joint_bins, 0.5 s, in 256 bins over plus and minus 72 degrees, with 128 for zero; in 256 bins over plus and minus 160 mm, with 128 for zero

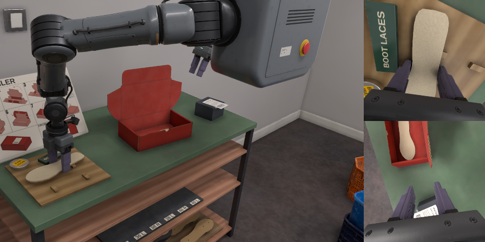R joints 90 58 -101 102 -63 13 -131, 488 -251 241, 3 38 -93, 100 -7 0, 40. L joints 76 57 -119 83 -48 -3 -139, 435 433 28, 0 0 -100, -97 -23 0, 54. Torso joints 460. Base. Camera -555 872 707, 63 -65 -42, -68 -73 9

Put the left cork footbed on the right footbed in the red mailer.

128 128 128 128 128 128 128 110 141 137 132 145 113 125 133 140 128 128 128 128
